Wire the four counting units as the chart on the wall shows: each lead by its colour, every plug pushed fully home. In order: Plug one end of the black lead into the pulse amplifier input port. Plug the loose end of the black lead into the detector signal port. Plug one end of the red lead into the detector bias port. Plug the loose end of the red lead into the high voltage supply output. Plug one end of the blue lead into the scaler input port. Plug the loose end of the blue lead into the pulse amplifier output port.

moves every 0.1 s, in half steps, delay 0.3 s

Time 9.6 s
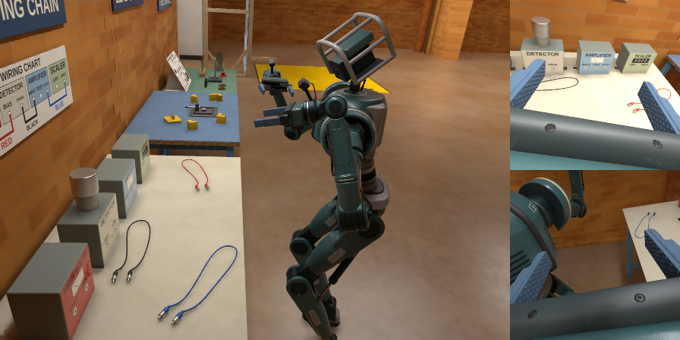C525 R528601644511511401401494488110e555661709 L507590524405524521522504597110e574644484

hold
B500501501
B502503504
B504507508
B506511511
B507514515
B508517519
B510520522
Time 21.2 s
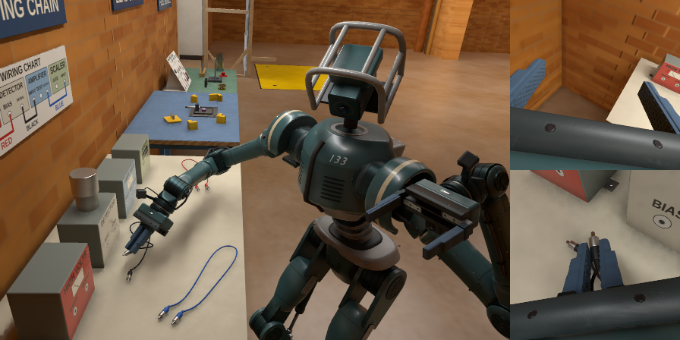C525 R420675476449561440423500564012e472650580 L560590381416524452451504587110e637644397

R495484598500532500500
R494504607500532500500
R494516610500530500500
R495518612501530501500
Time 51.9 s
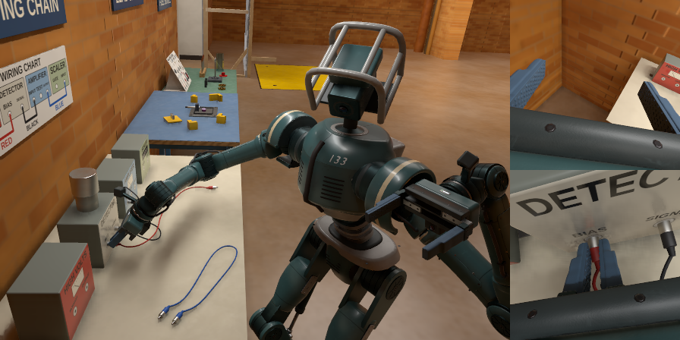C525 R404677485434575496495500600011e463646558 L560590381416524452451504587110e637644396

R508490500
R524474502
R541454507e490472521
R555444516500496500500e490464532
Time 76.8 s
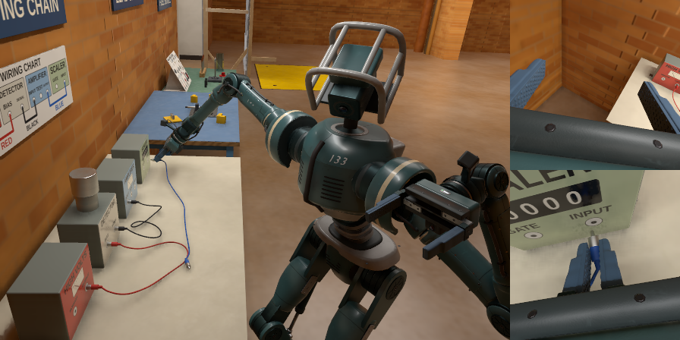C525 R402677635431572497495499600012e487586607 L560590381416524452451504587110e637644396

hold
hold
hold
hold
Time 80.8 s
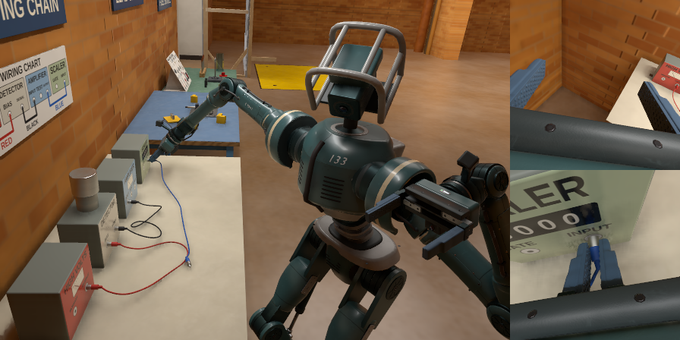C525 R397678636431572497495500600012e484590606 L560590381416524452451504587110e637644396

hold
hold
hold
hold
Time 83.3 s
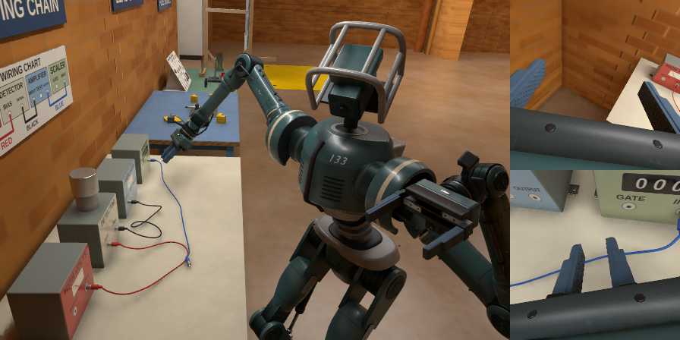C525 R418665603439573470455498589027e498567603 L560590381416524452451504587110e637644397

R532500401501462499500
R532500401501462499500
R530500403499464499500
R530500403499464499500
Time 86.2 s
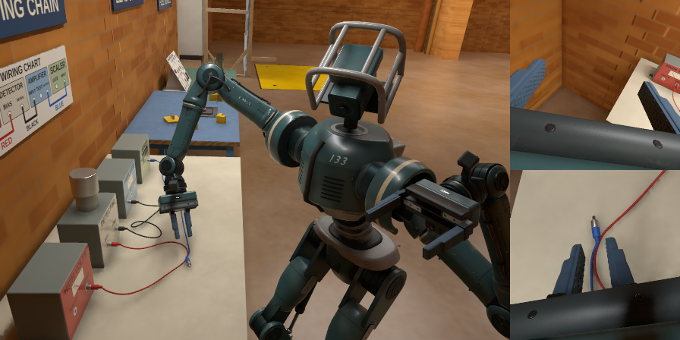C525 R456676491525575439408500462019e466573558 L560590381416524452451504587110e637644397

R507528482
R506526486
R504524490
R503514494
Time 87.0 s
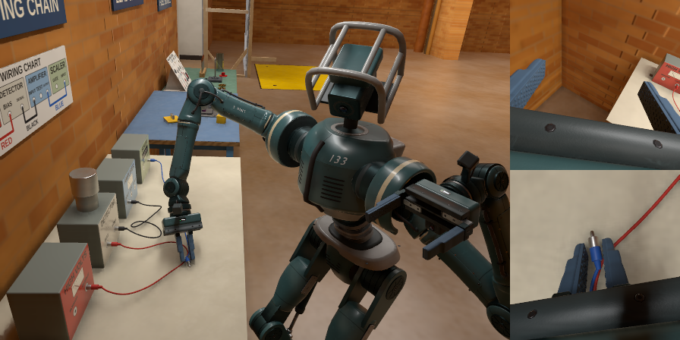C525 R459687483524576439407500463019e461582553 L560590381416524452451504587110e637644397

R500500500
hold
hold
hold
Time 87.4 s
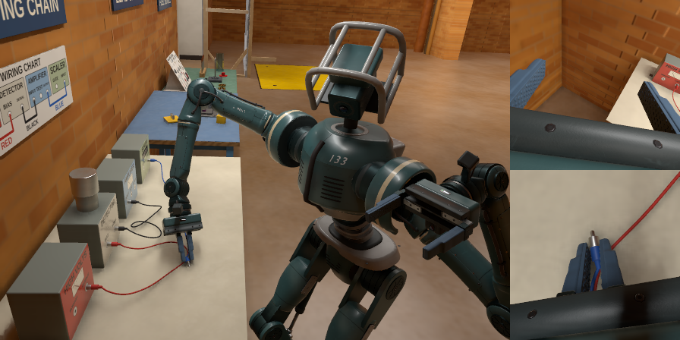C525 R459687483523576439407500464012e461582553 L560590381416524452451504587110e637644397

R497482503500506500500
R493462507500516500500
R490446513500526500500
R486438517500532500500
R481442527500534500500
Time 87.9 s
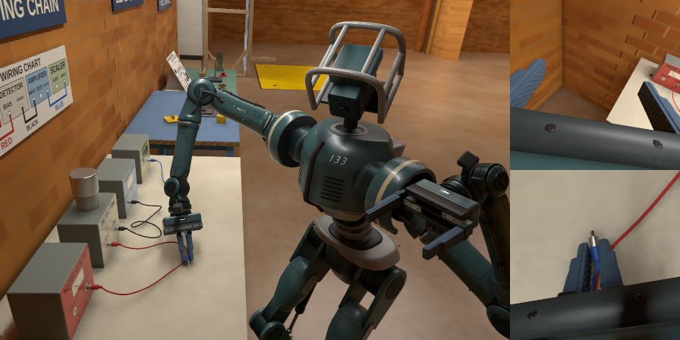C525 R459685483521576438405500468011e463578555 L560590381416524452451504587110e637644397

R477454539500536500500
R470472552500536500500
R464486563500536500500
R463496571500536500500
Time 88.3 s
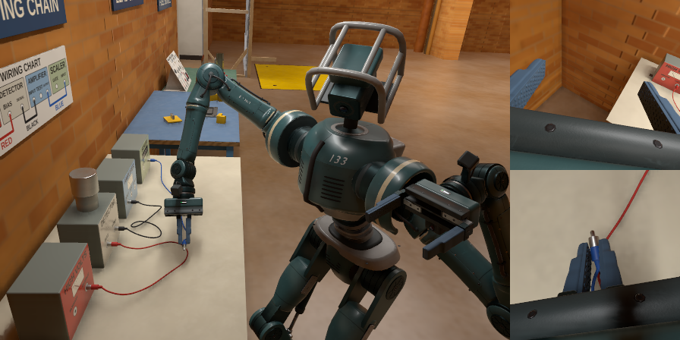C525 R455672488505576435400500491011e470569566 L560590381416524452451504587110e637644397

R463500573500534500500
R463500576500534500500
R463500576500536500500
R464500575503536500500
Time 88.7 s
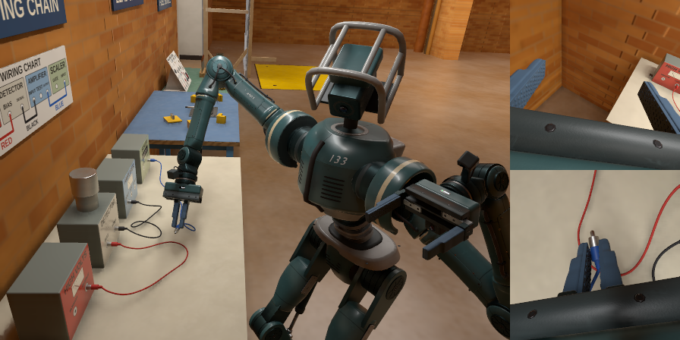C525 R448669502488576436402500519011e476569581 L560590381416524452452504587110e637644397

R463500576503536500500
R463500576500536500500
R463500576500536500500e534514545
R461500578501536501500e531510537
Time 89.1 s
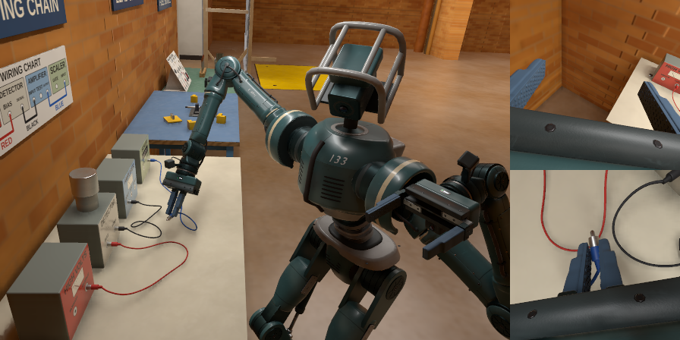C525 R440669519471576442410500544011e483571594 L560590381416524452452504587110e637644397

R463500579501536501500
R464500578500536500500
R464500578500536500500
R464500580500536500500
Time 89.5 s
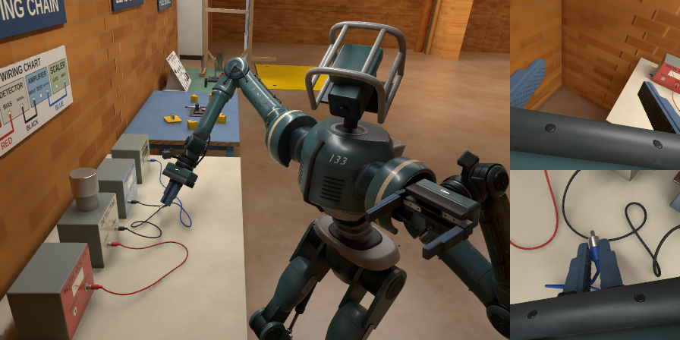C525 R430669538455576453428500569011e490574603 L560590381416524452451504587110e637644397

R466500579500536500500e520508517
R466500579501536501500e515506513
R466500576501536501500e511508511
R463504571500536500500e504516513
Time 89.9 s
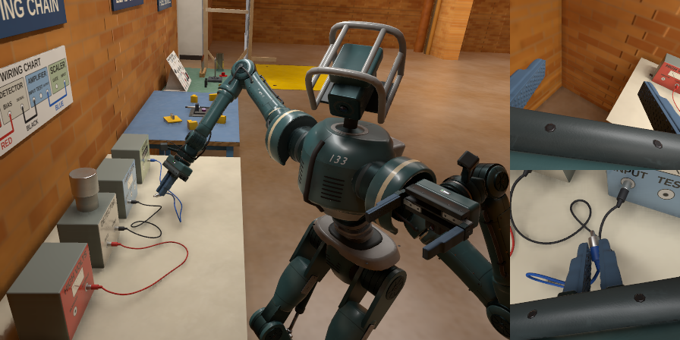C525 R424670553445576464446501584011e496576608 L560590381416524452451504587110e637644397

R462510563500536500500e496526513
R457520548500536500500
R457528531500532500500
R465528518500526500500
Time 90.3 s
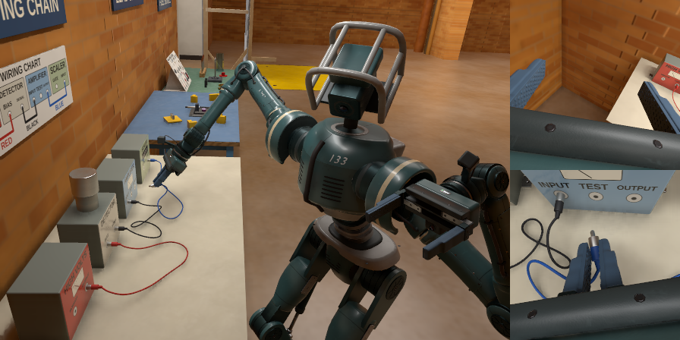C525 R416670569438576481471500596011e497579610 L560590381416524452451504587110e637644397

R475524508501518501500
R486512503501510501500
R494502500
hold
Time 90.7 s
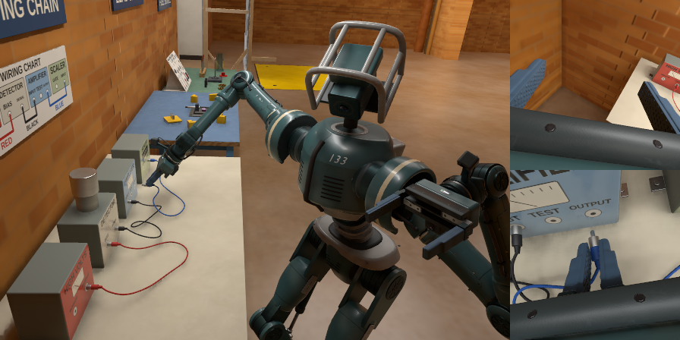C525 R407676575435576495493501600011e492590612 L560590381416524452451504587110e637644397

R501500499
R499500499
R493500496
R487502496
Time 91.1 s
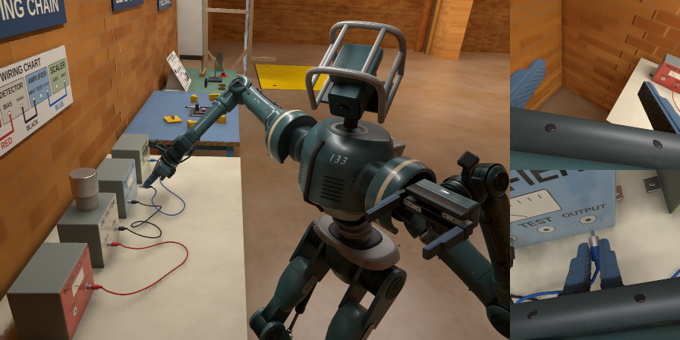C525 R406677575435576497495500600011e492592612 L560590381416524452451504587110e637644397

R483502497
R482500498
R483500500
R483500500
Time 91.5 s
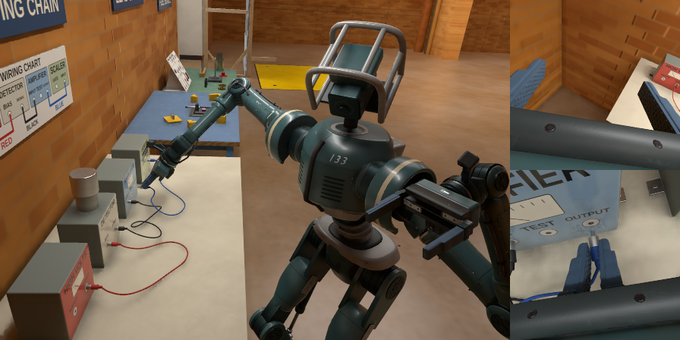C525 R404677574435576497495500600011e491594612 L560590381416524452451504587110e637644397

R482500498
R479500498
R480500500
R489500500
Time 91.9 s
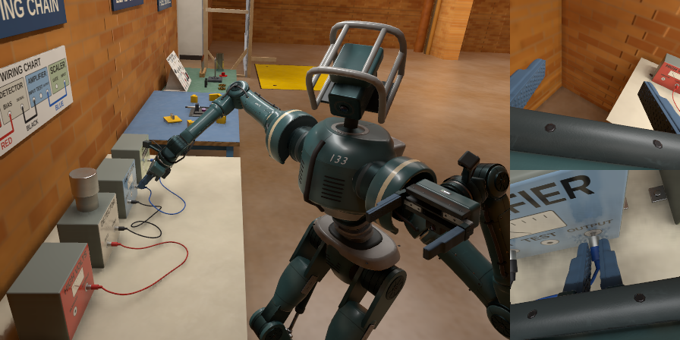C525 R401677574435576497496500600011e489597612 L560590381416524452451504587110e637644397

R497500500
R503500500
hold
hold
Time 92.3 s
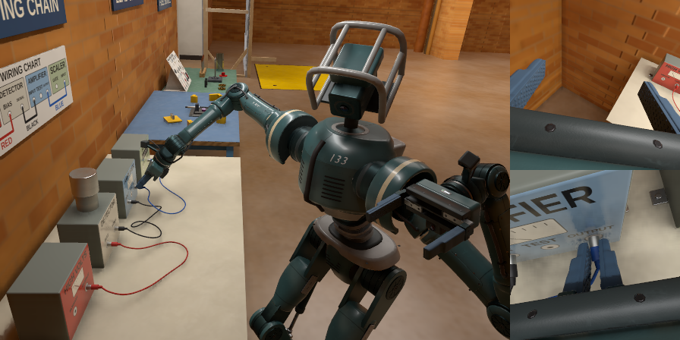C525 R400677574435576497495500600011e489597612 L560590381416524452451504587110e637644397

R503498500
hold
R503498500500500500516
hold
hold
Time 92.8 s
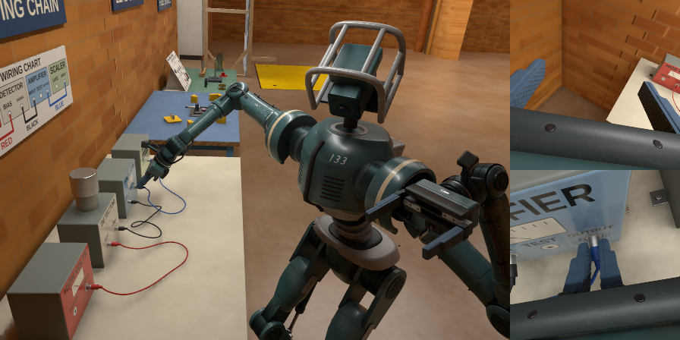C525 R400677574435576497495500600011e489597612 L560590381416524452451504587110e637644397

R500500500
R503498500
R517482500
R534462500500500500540e521434493
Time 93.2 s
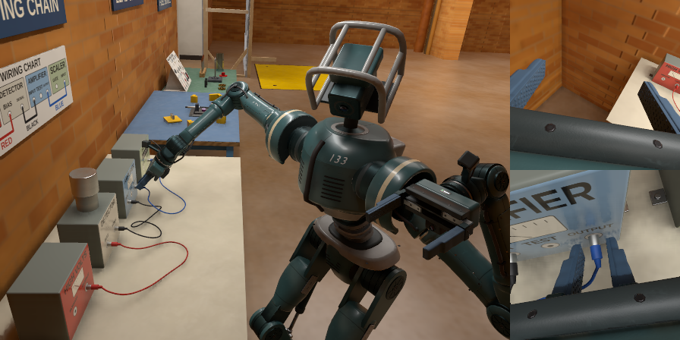C525 R400677574435576497495500600027e490597612 L560590381416524452451504587110e637644397

R554444500500500500540e535412490
R571434503501500499540e555406490
R583434505500500500540e571412492
R590440503
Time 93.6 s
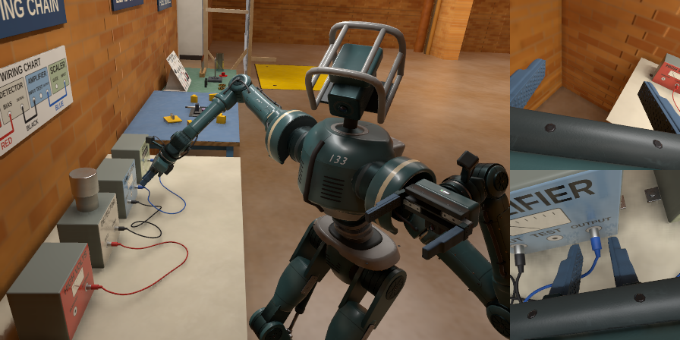C525 R407670574434575497495500600040e494585611 L560590381416524452451504587110e637644397

R592446505
R588452506
R571462503500500497500
R549472502e558474490
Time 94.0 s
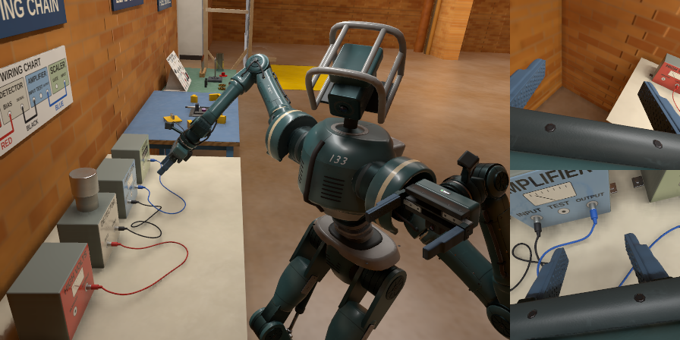C525 R426656575434575497495500600076e512567610 L560590381416524452451504587110e637644397

R524486499
hold
R500502500
hold
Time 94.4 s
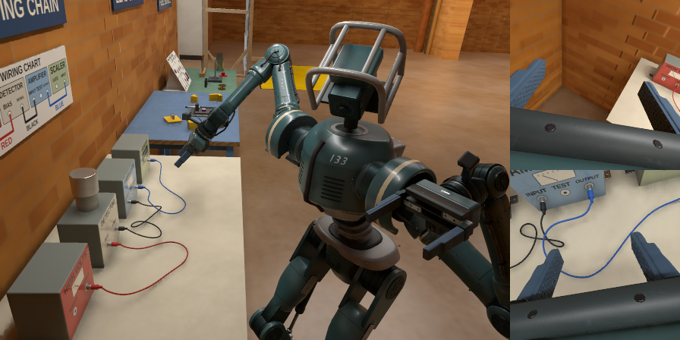C525 R438649576435576497495500600080e524561608 L560590381416524452451504587110e637644397

hold
hold
hold
hold
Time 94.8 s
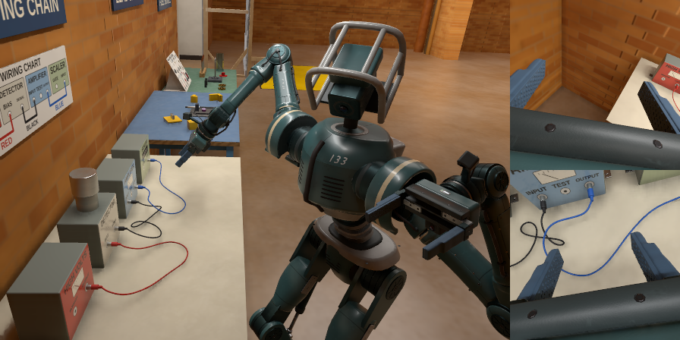C525 R438650576435576497495500600080e524561608 L560590381416524452451504587110e637644397

hold
hold
hold
hold
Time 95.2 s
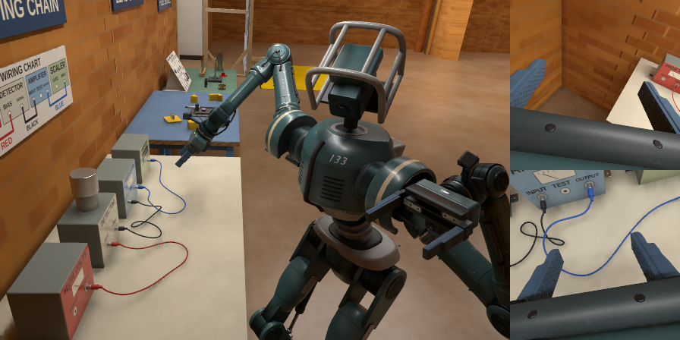C525 R438650576435576497495500600080e524561608 L560590381416524452451504587110e637644397

hold
hold
hold
hold
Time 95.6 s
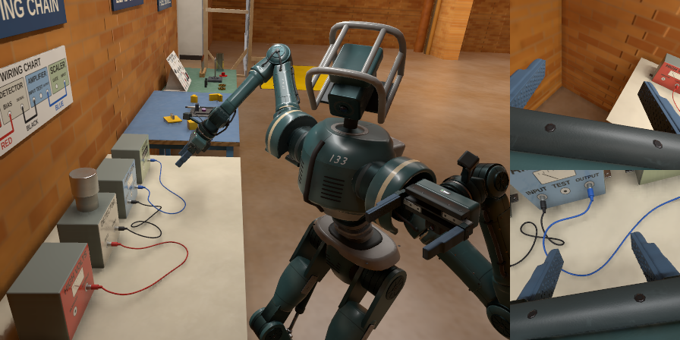C525 R438650576435576497495500600080e524561608 L560590381416524452451504587110e637644397

done
